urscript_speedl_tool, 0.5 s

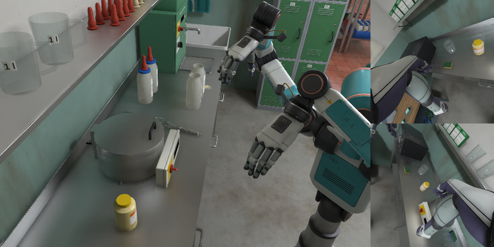R 202 483 960, 0 100 0, -82 0 -57, 93, tips 15 -10 122, 21 103 119, 4 105 123, -13 105 119, -28 101 98. L 225 537 596, 0 100 0, 82 0 57, 93, tips 15 10 122, 21 -103 119, 4 -105 123, -13 -106 119, -28 -102 98. Camera 993, 2 58 81, 100 -3 0

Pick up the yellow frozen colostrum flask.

speedl(in_tool([-0.001, 0.002, 0.087, 0.00, 0.00, 0.00]), a=5) # right
rq_move(0) # right
set_thumb([0.000, 0.000, 0.000]) # right
set_index([0.000, 0.000, 0.000]) # right
set_middle([0.000, 0.000, 0.000]) # right
set_ring([0.000, 0.000, 0.000]) # right
set_little([0.000, 0.000, 0.000]) # right
speedl(in_tool([-0.001, 0.000, 0.087, 0.00, 0.00, 0.00]), a=5) # left
rq_move(0) # left
set_thumb([0.000, 0.000, 0.000]) # left
set_index([0.000, 0.000, 0.000]) # left
set_middle([0.000, 0.000, 0.000]) # left
set_ring([0.000, 0.000, 0.000]) # left
set_little([0.000, 0.000, 0.000]) # left
